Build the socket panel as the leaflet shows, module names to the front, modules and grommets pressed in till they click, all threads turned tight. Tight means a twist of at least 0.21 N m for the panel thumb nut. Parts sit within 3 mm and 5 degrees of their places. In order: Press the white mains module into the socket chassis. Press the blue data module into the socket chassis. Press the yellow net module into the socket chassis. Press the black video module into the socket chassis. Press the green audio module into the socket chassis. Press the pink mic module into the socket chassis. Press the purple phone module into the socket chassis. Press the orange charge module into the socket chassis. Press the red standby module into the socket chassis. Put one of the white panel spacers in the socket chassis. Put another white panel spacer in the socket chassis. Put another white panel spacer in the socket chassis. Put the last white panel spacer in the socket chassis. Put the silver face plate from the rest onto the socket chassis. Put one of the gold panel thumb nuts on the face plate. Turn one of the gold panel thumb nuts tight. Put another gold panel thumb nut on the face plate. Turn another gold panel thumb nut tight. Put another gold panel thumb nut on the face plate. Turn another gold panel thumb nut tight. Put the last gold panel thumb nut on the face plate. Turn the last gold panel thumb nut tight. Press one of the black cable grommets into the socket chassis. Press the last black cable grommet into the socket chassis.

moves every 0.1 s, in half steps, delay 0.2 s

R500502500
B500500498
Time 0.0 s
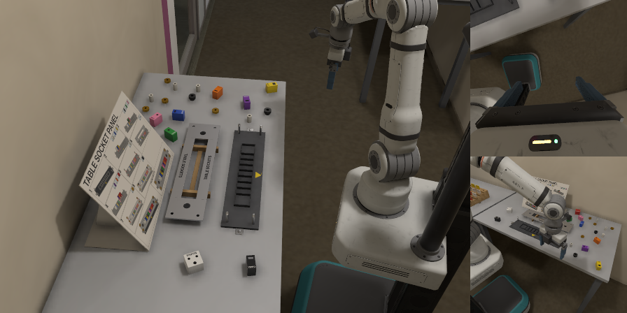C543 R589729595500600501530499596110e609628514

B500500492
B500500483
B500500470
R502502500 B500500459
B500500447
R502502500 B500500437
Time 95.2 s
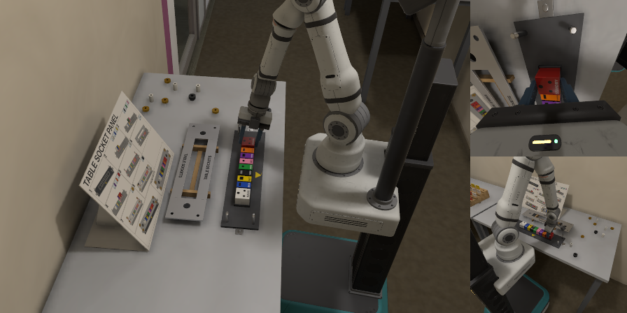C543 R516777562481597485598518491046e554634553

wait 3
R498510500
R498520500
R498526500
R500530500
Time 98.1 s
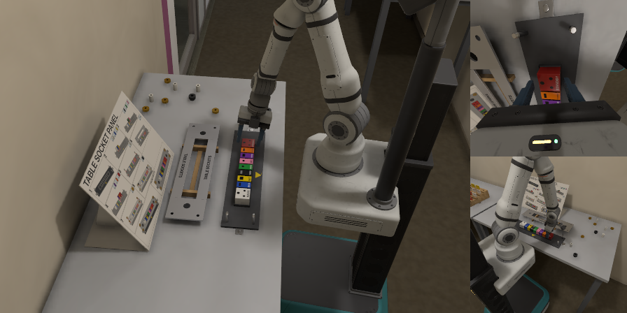C543 R516773562480597485598518491061e560631549

R504478583509498489500
R506498618512498485500
R506516636512498485500
R506530636512496485500
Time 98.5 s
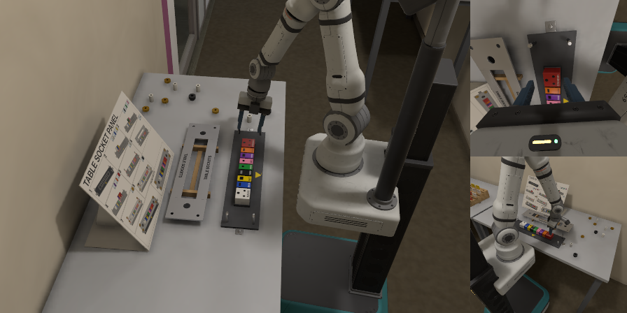C543 R517765574486598489599513492051e564630551

R506538618512496487500
R505542595512496487500
R502540563509498491500
R500534532507498495500
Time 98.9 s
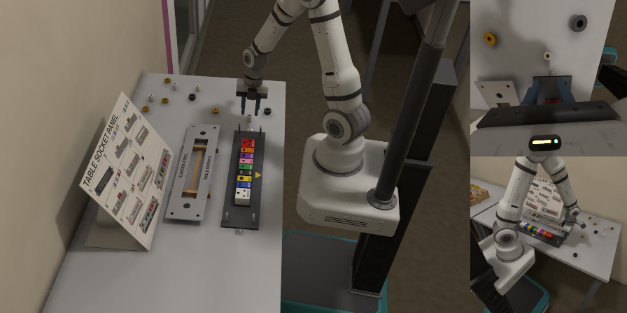C543 R518770599496600496600504495038e556637565

R501520512
hold
hold
hold
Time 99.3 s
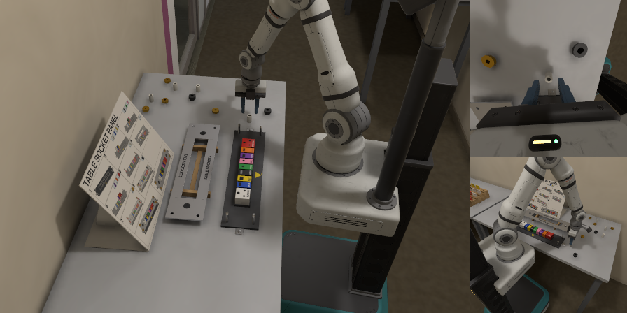C543 R519775606499600500600501496038e554640569

hold
R500516500
R500530500
R500538500
R500536500500500500463
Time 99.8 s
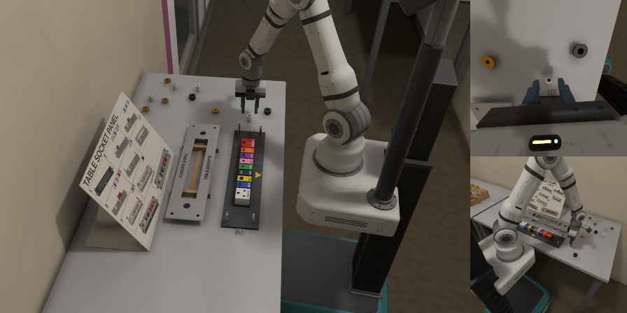C543 R519777606499600500600501496038e552641570

R500526498
R500516500
R500508500
hold
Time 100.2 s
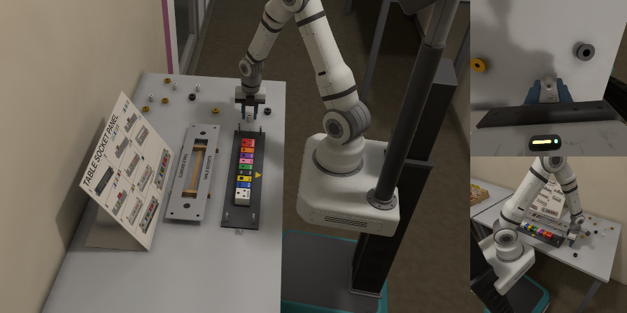C543 R518783606499600500600501496023e549644573

hold
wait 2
R500490500
R502472496
R511450477500496500500
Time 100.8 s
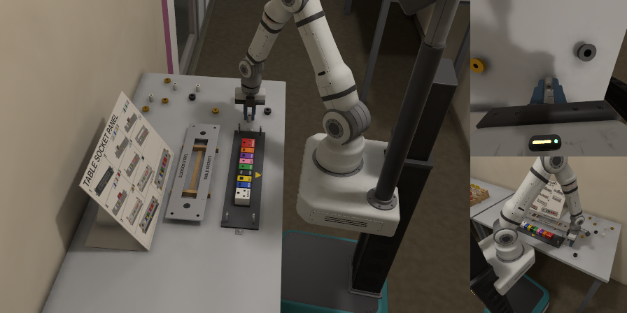C543 R518783606499600500600501496017e550644573

R522440454500492500500
R531442431500490500500
R536452420500490500500
R535470424500492500500
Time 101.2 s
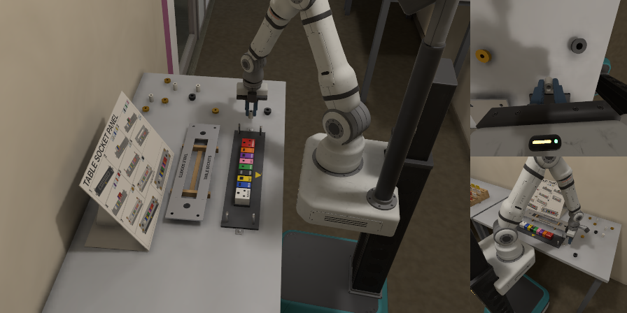C543 R521773600499600501600501500017e558635562

R530488439498494500500
R519504460498494498500
R509512479
R503510492500498500500
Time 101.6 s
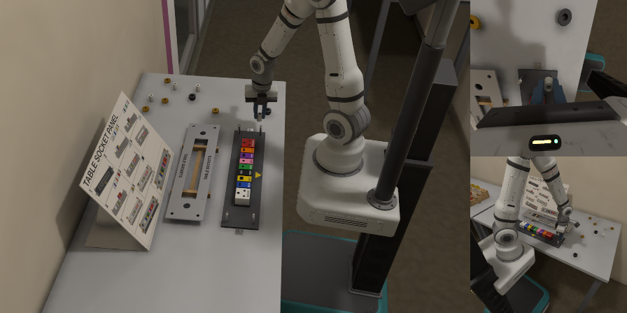C543 R528767586499600500600501505017e564630552

R500506498
hold
hold
R500504500
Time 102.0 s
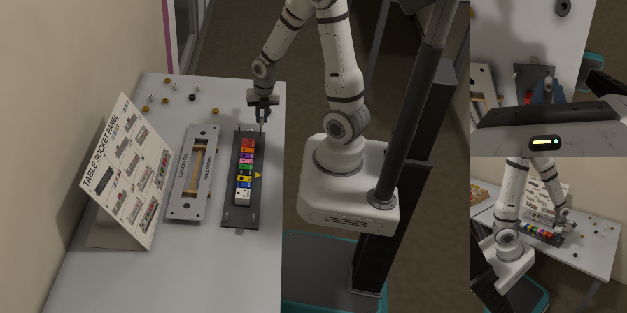C543 R529769584499600500600501507017e564630552

R500506500
R500510500
R500512500
R500514500
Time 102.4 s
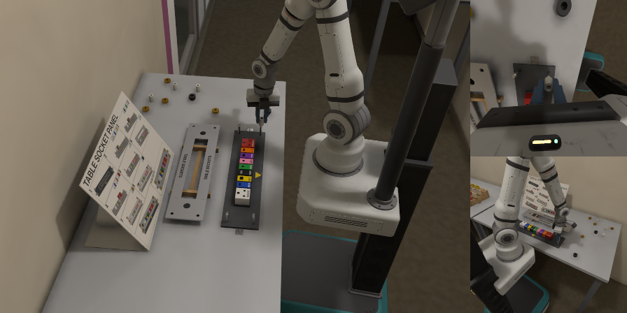C543 R528769584499600501600501507017e563631553

R500514500
R500514500
R500514500
R500514500
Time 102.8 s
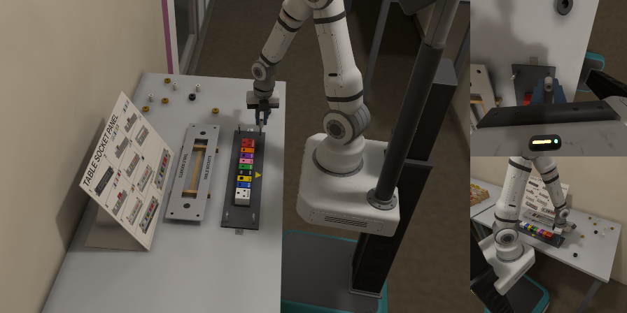C543 R528772584499600500600501507017e561632555

R500514500
R500514500
R500514500
R500514500
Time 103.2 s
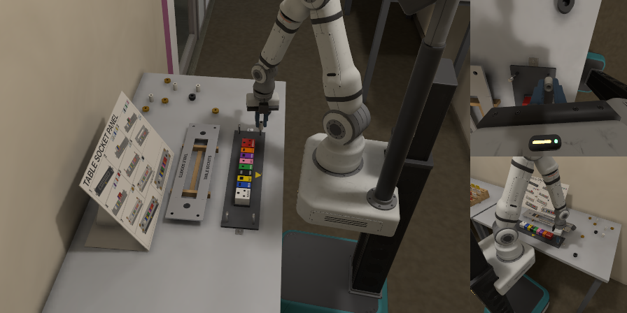C543 R528774584499600500600501507017e559633557

R500514500
R500514500
R500514500
R500514500
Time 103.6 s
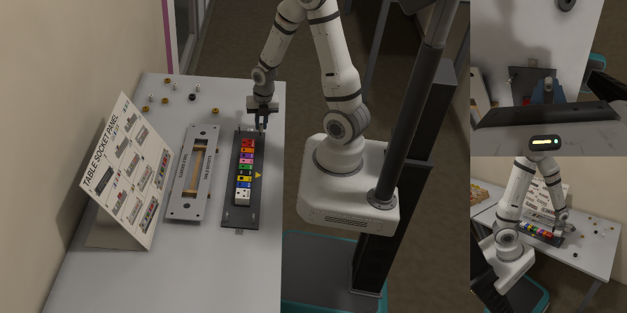C543 R528777584499600500600501507017e557634558

R500514500
R500514500
R500514500
R500514500
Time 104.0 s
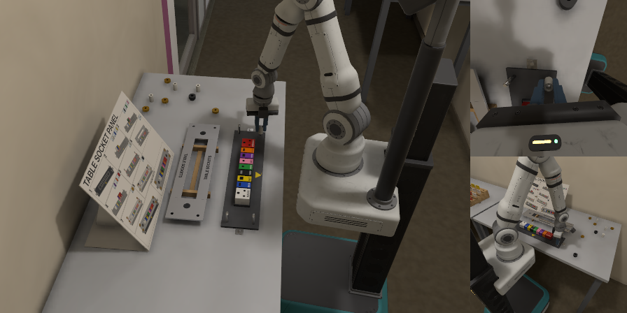C543 R528779584499600500600501507017e555635560

R500514500
R500510500
hold
hold
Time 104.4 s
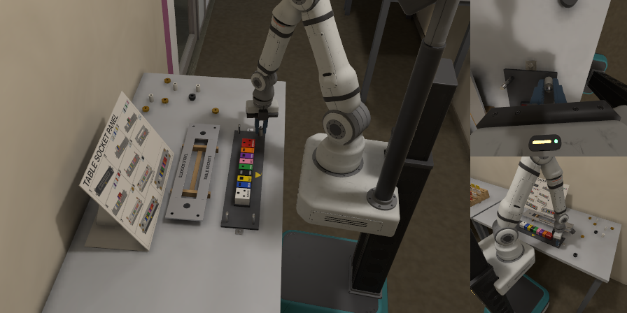C543 R528782584499600501600501507017e554637562

R500504500500500500514
hold
hold
hold
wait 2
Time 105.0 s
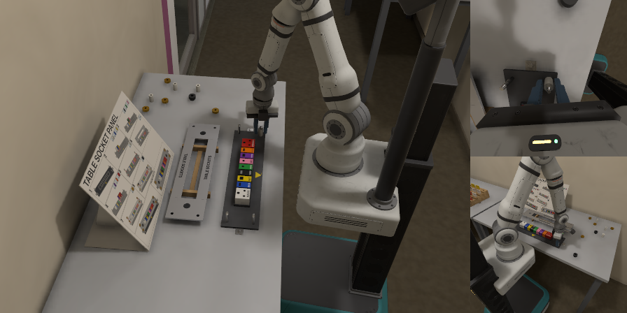C543 R528782584499600501600501507031e553637562

R500498500
R500484500
R500466500
R498446502
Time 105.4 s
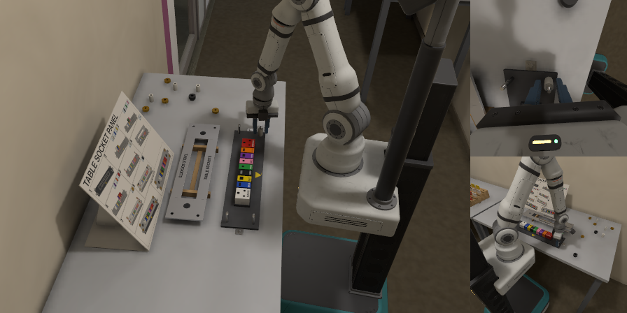C543 R528781584499600500600501507031e555636561

R493438509
R472448535500502500500
R446466562500504500507
R423482587500504500500
